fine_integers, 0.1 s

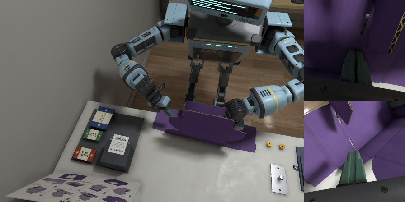R 542 -179 922, 11 59 -80, 24 77 59, 0. L 549 97 836, 10 0 -99, -1 100 0, 2. Base. Camera 1036 -83 1812, -52 -19 -83, -24 97 -7
54183,-17939,92200,4189,29253,9791,0,54902,9718,83584,-77,30382,29,249,0,0,0

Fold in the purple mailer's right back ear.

56130,-18776,91636,4087,28899,10408,0,54874,9843,82403,-74,30594,114,0,-1,3,-1
